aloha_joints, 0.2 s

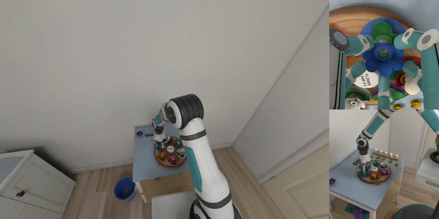R joints -17 37 107 -5 35 78, 560 143 81, 3 -5 -100, 55 -83 6, 55, tips 0 -34 147, 33 -11 146, 21 29 147, -22 29 146, -33 -11 146. Torso joints 676. Base. Camera 28 177 873, 77 -10 -63, -13 -99 0
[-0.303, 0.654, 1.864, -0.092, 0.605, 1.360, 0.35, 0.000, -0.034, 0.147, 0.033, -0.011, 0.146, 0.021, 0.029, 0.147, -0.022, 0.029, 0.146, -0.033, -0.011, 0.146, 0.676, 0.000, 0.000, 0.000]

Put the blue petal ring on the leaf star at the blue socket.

[-0.304, 0.656, 1.862, -0.094, 0.608, 1.364, 0.25, 0.000, -0.031, 0.146, 0.030, -0.010, 0.145, 0.018, 0.025, 0.145, -0.019, 0.026, 0.145, -0.029, -0.009, 0.145, 0.676, 0.000, 0.000, 0.000]
